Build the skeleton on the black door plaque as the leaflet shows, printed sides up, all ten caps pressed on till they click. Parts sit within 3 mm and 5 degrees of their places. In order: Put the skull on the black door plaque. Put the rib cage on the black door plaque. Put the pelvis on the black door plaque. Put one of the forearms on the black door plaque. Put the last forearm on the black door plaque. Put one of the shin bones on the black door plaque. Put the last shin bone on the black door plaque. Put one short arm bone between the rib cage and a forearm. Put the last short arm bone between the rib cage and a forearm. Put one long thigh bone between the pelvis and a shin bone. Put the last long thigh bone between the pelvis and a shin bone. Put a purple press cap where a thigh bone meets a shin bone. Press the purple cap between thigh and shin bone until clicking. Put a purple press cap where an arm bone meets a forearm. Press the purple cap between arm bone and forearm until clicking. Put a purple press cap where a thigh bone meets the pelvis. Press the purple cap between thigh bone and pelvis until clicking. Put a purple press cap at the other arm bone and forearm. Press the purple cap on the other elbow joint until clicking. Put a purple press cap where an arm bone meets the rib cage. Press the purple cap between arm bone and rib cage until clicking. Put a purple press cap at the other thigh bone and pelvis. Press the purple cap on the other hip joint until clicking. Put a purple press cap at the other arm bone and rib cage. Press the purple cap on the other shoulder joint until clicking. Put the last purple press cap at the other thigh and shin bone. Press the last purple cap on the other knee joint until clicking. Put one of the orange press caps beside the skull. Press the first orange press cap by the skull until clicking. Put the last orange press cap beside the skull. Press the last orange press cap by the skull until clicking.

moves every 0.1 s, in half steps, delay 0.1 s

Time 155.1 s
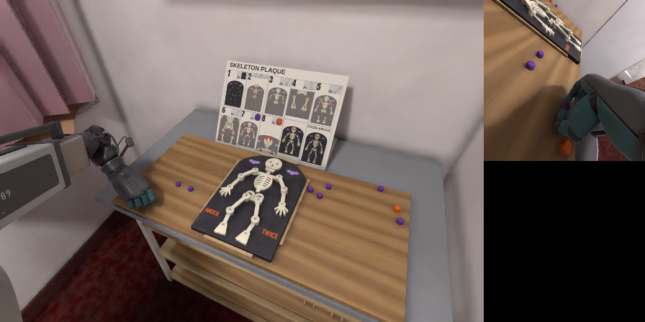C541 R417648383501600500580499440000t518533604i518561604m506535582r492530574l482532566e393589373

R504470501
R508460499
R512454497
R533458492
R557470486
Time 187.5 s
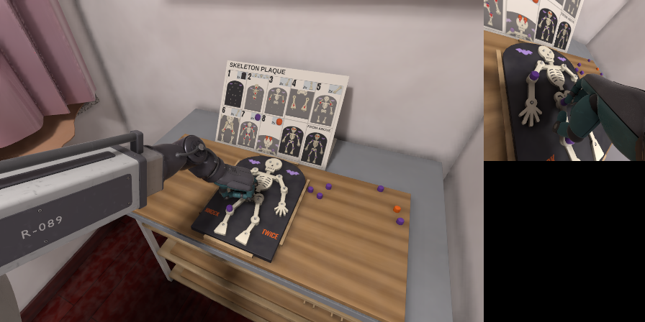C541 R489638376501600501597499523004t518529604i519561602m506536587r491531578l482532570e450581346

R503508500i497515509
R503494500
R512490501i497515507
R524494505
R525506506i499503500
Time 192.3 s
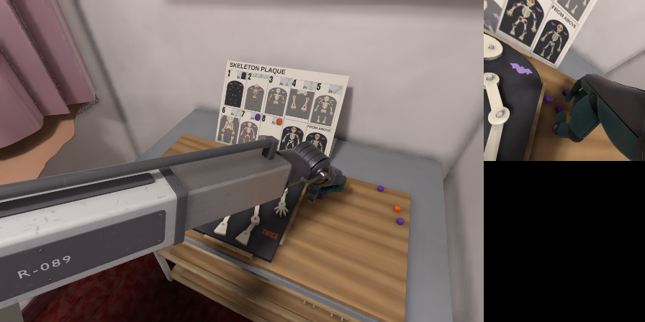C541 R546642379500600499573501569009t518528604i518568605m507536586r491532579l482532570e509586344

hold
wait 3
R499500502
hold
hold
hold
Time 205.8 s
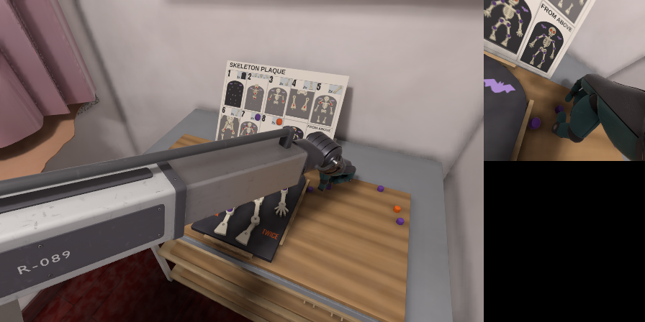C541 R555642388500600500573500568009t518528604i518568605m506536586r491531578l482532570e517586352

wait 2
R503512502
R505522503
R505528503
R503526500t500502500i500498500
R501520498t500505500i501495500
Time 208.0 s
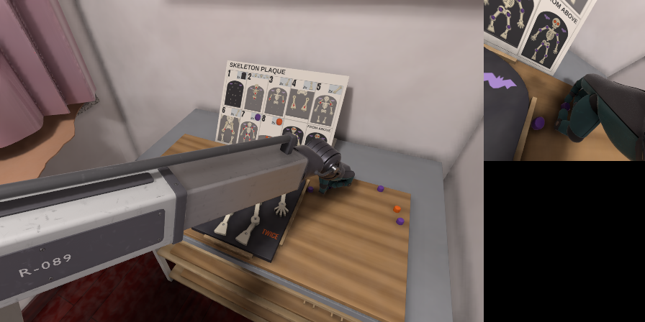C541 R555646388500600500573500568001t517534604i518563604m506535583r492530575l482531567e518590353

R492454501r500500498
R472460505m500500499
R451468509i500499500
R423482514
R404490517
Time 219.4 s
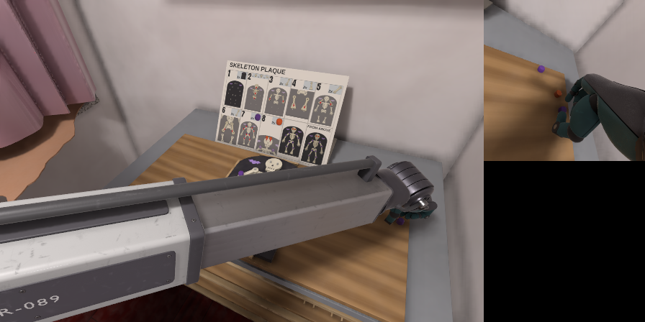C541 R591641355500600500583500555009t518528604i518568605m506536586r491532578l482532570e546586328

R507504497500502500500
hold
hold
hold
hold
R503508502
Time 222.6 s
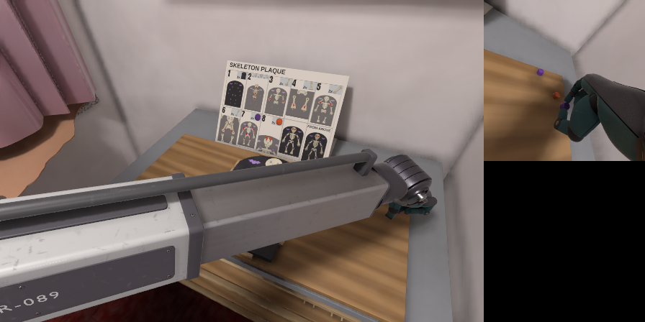C541 R585636356501600500584500555000t518534604i518564605m507534581r491530574l482532566e538581329

R382496524
R379498524
R376498525
R376500525
R376502525
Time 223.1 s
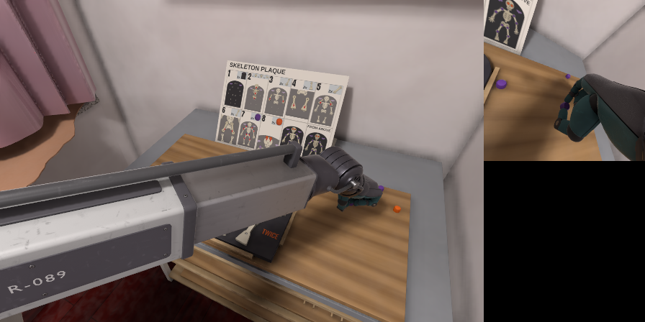C541 R557634362501600500584499554000t518534604i518564605m507534581r491530574l483532566e514579332

R378500526
R378500526
R378502526
R381502525
R389500524
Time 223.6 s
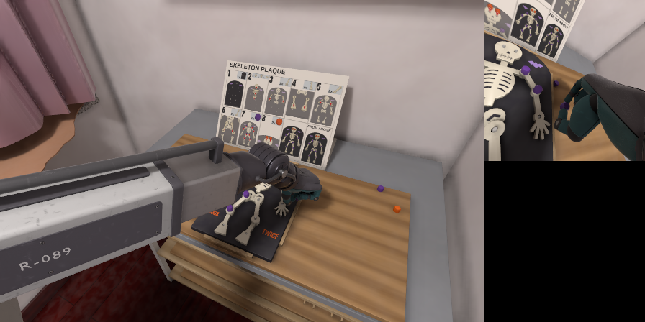C541 R521635369501600500584499554000t518534604i518564605m507534581r491530574l483532566e478578336

R408506518
R432512513
R460512508
R481510506
hold
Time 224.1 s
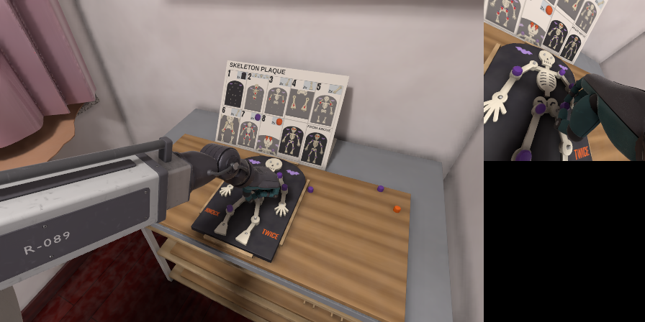C541 R502636373501600500584499554000t518534604i518564605m507534581r491530574l483532566e464579338

hold
hold
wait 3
R503502500500498500500
R504506498
R502508497
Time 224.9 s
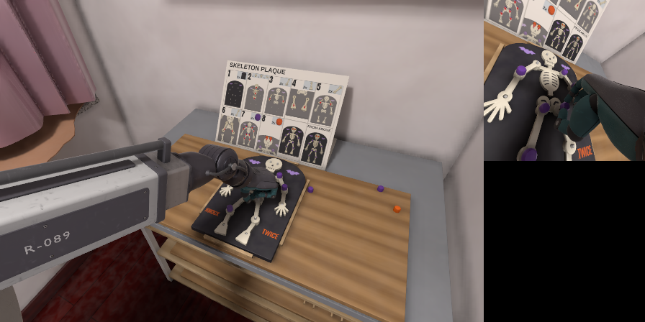C541 R501637373500600500584500555000t518534604i518564605m507534581r491530574l483532566e464579338

R501506498
R503504500
R503506500
R503508500
R502508501
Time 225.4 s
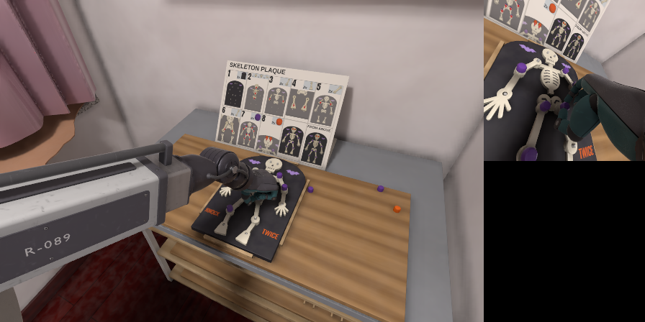C541 R502639373500600500583500555000t518534604i518564605m507534581r491530574l483532566e464581337

R502506501
hold
R501502498
hold
R502502501
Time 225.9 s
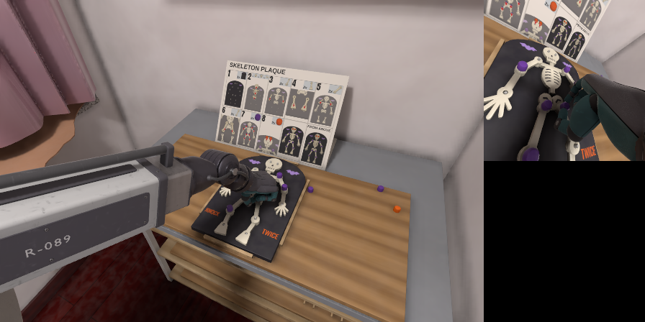C541 R502640373500600500583500555000t518534604i518564605m507534581r491530574l483532566e464582337

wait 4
Rr500500501l501500500
Rt500499500i500501500r500500501l501500500
Rr500500499l499500500
Rt500498500i500502500r500500499l499500500
Rt500498500
Rt500497500m500500501r500500501l501500501
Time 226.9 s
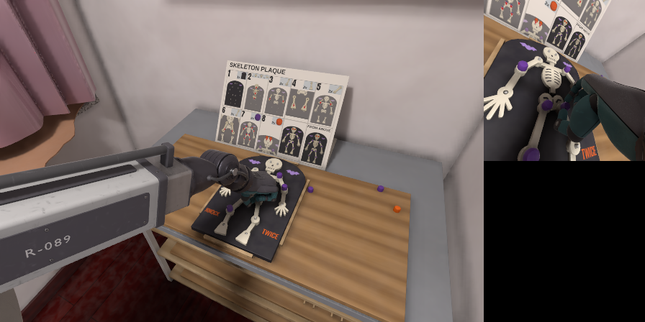C541 R502640373500600500583500555003t518532603i518566605m507534582r491530574l482531565e464582338

Rm500501503r500501502l500501502
R501498498t500498500r500501503l500501502
R501492498m500501503l500501502
R500484500m499501503l500500504
R497478500r500500501
R492482494l500500502
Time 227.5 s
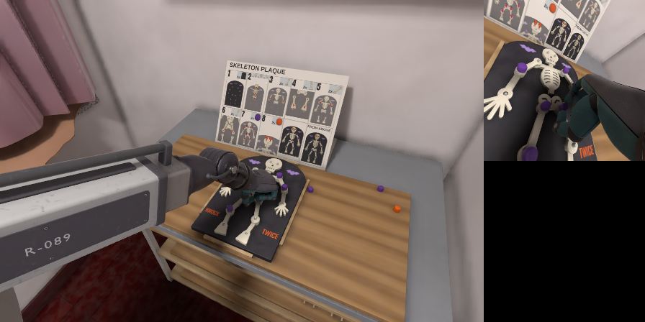C541 R501638373500600500583500555006t518530603i518566605m506536586r491531578l482532569e464581337

R485492487
R483500486
R491508491
R498512499
R502512501
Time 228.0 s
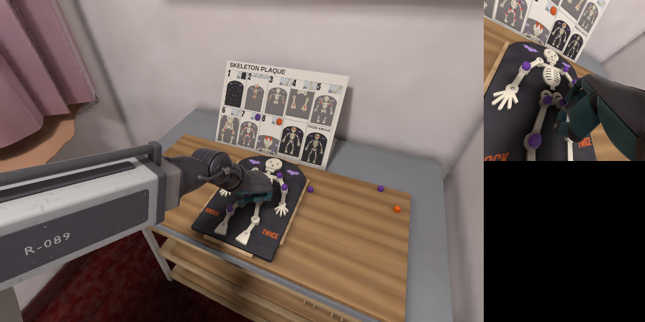C541 R498637371500600500583500555005t518530603i518565604m506536586r491531578l482532570e461579335

R502514501
R503518500i499502502
R503518500
Ri498505505
Ri498506506
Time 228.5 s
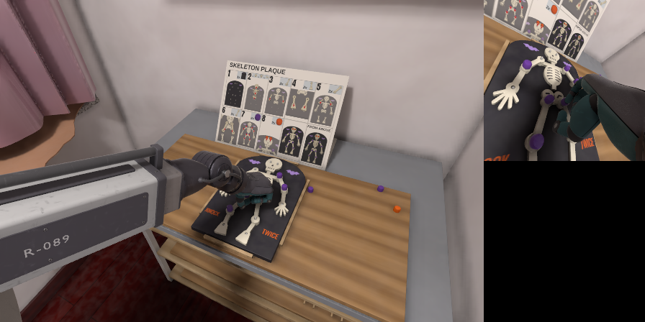C541 R498639371501600501583499555004t518530603i519562601m506536586r491531578l482532570e461581335

Ri498508507
Ri498509508
Ri497510508
Ri497511509
Ri497512509
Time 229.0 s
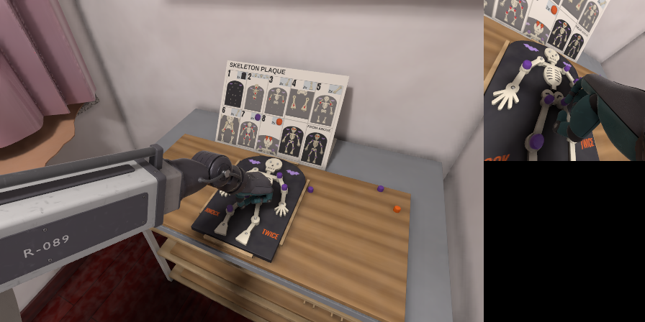C541 R498638371501600501583499555004t518530603i519562602m506536586r491531578l482532570e461581335

Ri497513509
Ri497514509
R501508498i497515508
R503494500
R509488504i497515507
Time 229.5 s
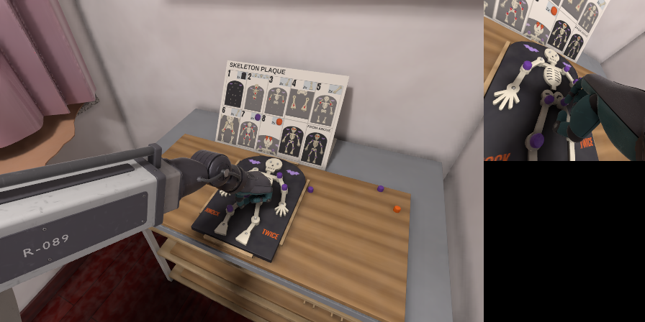C541 R498637371501600501583499555005t518530603i518564605m506536587r491531578l482532570e461580335

R521494512i497513505
R521506515i499502500
R515518510i502492495
R508522506i502490494
R505518503i502492496
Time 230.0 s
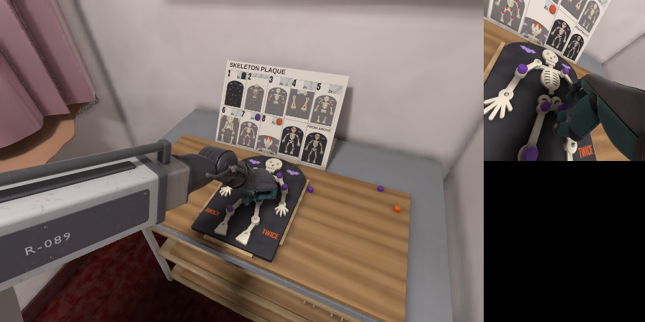C541 R501638373500600500583500555009t518530603i517572608m506536587r491531578l482532570e464580337

R503510500
Ri500498499
hold
R502500501t500498500i500498499
Rt500501500i501495499
Rt500504500
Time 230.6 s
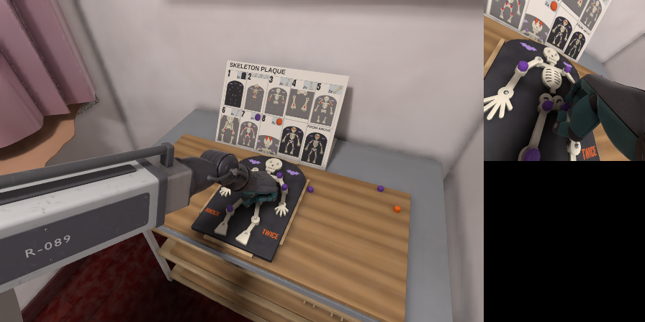C541 R502640373500600500583500555006t518530604i518566605m506536587r491531578l482532570e464582338

Ri501495499
Rt500504500i499500500
hold
Rt500499500i500499500
Rt500499499i501496498m500500498r500500498l501500499
Rt500500499i501495498m501498496r500499496l501499496
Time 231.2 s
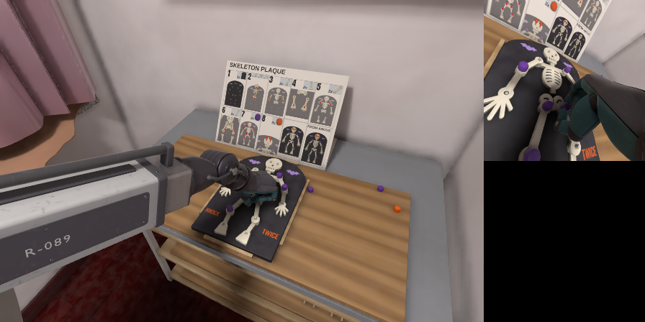C541 R502640373500600500583500555001t518533603i519562604m506535585r491531577l482532568e464582338

Rt500501499m501498496
R501496498i500497499m500498496r500499496l501499496
R501494498m500499496r500499496l501500497
Rt500501500r500499496
R500496500t500502500i501495498m500499497r500499496l501500498
R500498500m500500497r500500496
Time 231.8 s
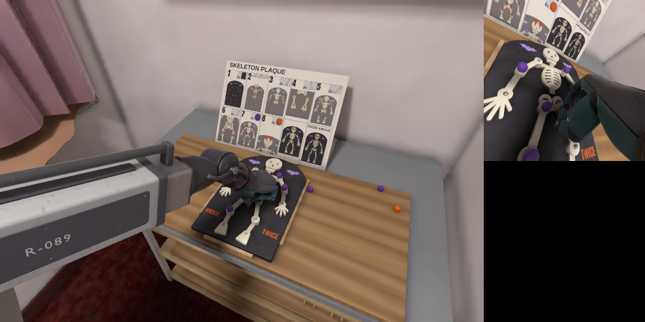C541 R502640373500600500583500555000t518534603i518562605m507533580r492529572l483531563e464582338

Rm500500497l501500499
Rt500502499m500500497r500500497
R501500498m500500499
R501494498t500501500i500499500m500500501r500500499
R503486500t500499500i500501500r500500501l500500501
R503478500t500498500
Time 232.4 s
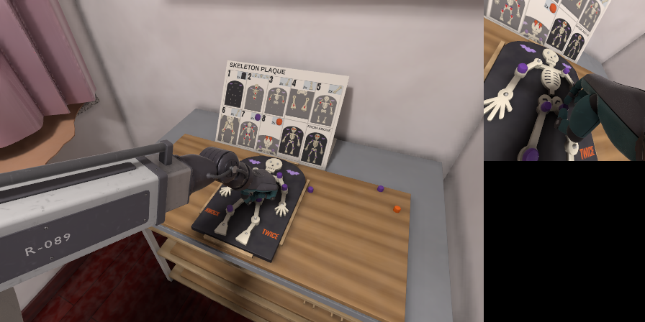C541 R501638373500600500583500555000t518535604i519560604m507533577r492529570l483531561e464581338

R502472501t500497500i500504500m500501503r500500502l500500502
R502476501t500494500i499506501m500501503r500501503l499501504
R502484501i499506501m500501503l499501504
R503492500m500501503r500501503l500501504
Rm500501503r499501503
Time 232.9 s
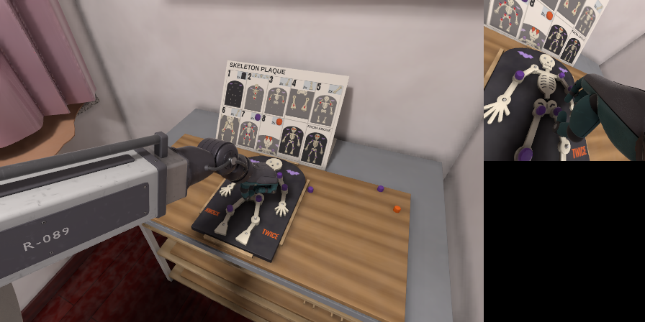C541 R502633373500600500583500555008t518528604i518567605m507534581r492530574l482532566e464576338

Rm500501503r499501503l500501502
Rm500501503r500501503l500501502
Rm500501503r500500502l500501502 B501500500
Rr500500501l500500503 B509498500
Rm499501502 B523495500
Rl500500501 B535492500
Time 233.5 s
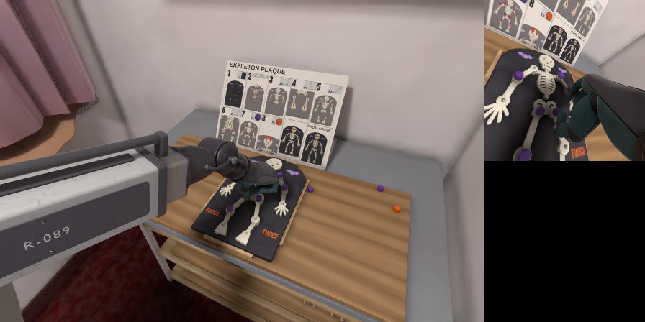C541 R502632374501600500583500555009t518528604i518568605m507536585r491531578l482533569e465576338

Rl500500501 B539491500
Rm500500501 B532492500
B518495500
hold
hold
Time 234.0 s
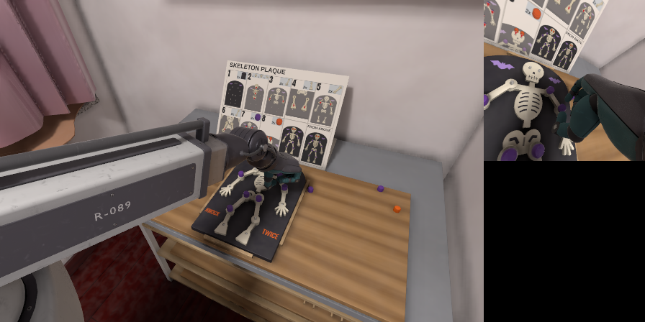C541 R517633382500600500583500555009t518528604i518568605m506536587r491531578l482532571e479576346

hold
R502502501
hold
hold
R506506499
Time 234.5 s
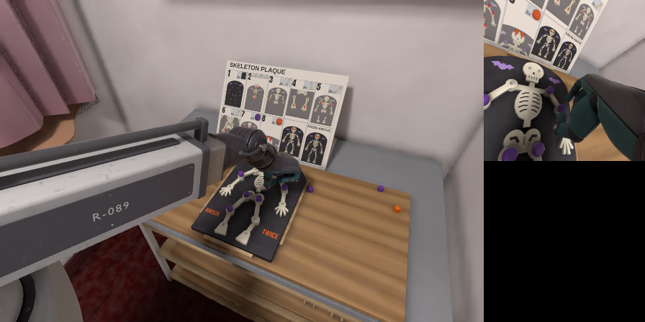C541 R517633382500600500583500555009t518528604i518568605m506536587r491531578l482532571e479576346

R514510500
R539510501500502500500
R565506502500506500500
R596504503500508500500
R619504502500508500500
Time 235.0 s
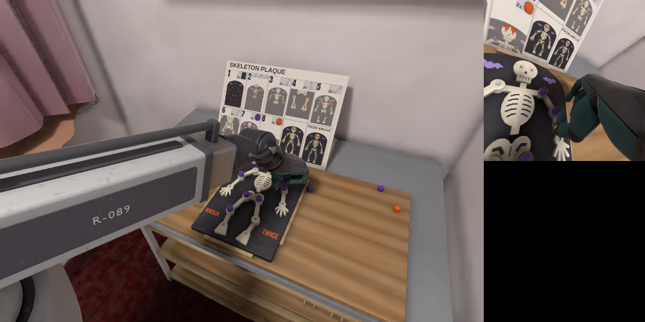C541 R526634382500600500585500553009t518528604i518568605m506536587r491531578l482532571e490578348

R634502502500510500500
R641500503501510498500
R644500502501510498500
R643504504501510498500
R638516503500510497500
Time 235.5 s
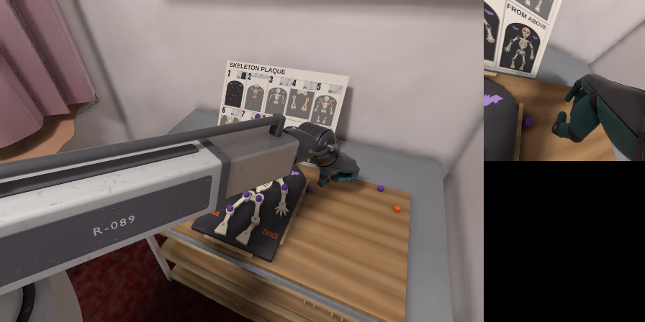C541 R558635383499600500588501547009t518528604i518568605m506536587r491531578l482532571e516579352

R629530502500510497500
R606534503501508498500
R582528502501506498500
R549518501
R523510499498502499500
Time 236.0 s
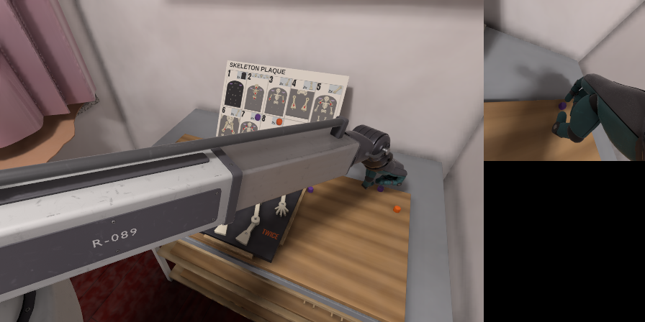C541 R588641383499600500592500540009t518528604i518568605m506536587r491531578l482532571e544585356

R507504500
hold
hold
hold
hold
R504512501
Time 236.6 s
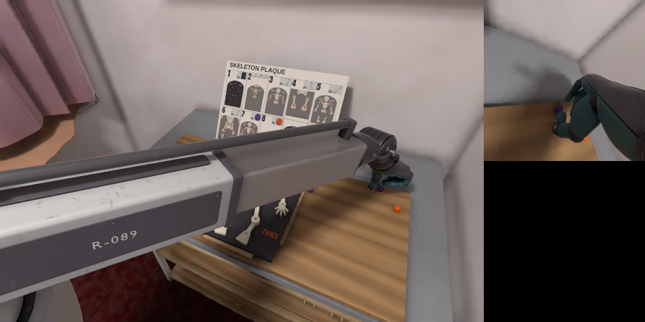C541 R591642383500600500592500539009t518528604i518568605m506536587r491531578l482532571e546587357

R506522502
R504526501
R502524501503502500500t500501501i500498500
R500520500t500505500i501495499
R500516500500500500500
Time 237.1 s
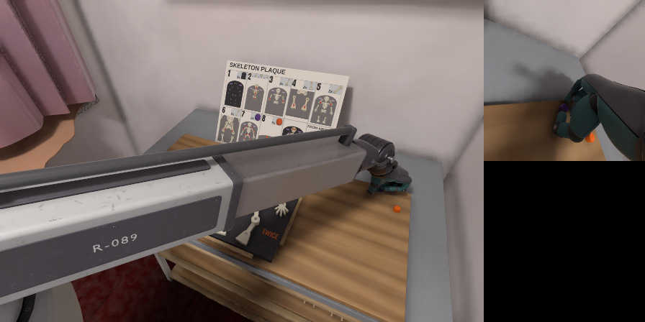C541 R592647384500600501592500539008t518529604i518567605m506536587r491531578l482532571e547591357

Rt500504500i500495500
Ri500496500
Ri500496500
Rt500502500
Rt500502500
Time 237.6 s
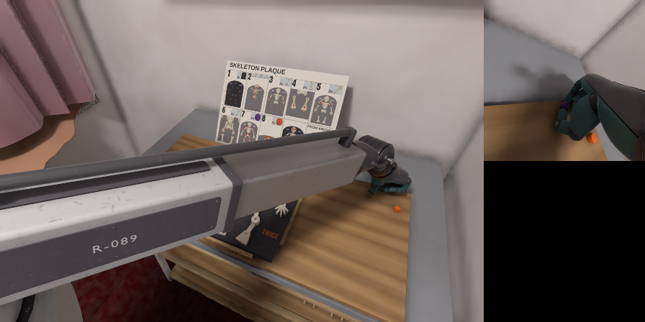C541 R593648384501600501592499539002t518534604i518565604m506536587r491531578l482532571e547592357

Rt500503500
hold
Rt500498499i500500501
R497508498t500499499i500499500m500499498r500499498l501500499
R497502498t500499499m500499496r500499496l501500497
